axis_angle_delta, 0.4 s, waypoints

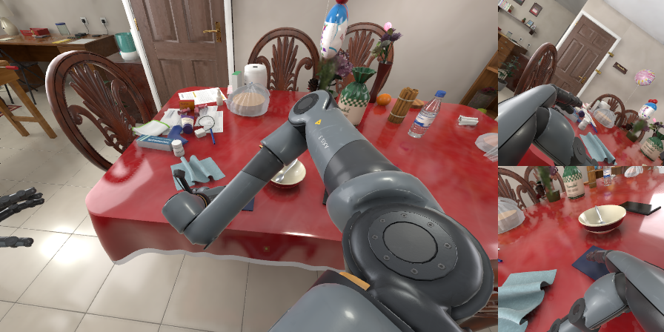R 547 -233 37, 72 -11 -69, -30 -94 -16, 96, tips 35 -15 121, 32 132 108, 6 148 107, -13 38 59. L 616 162 183, -17 -97 -18, -95 21 -22, 96, tips 17 13 122, 29 -106 123, 6 -107 125, -18 -107 121. Head -38 42. Camera 116 -52 564, 58 -46 -67, -62 -78 0

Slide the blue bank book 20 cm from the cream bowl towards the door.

right position: 0.0 0.0 -1.0; rotation: 0.56 -0.67 0.49 0.1; gripper: 9.6; thumb: 0.0 0.1 0.1; index: 0.0 0.0 0.0; ring: 0.0 0.0 0.0
left position: 0.0 0.0 0.0
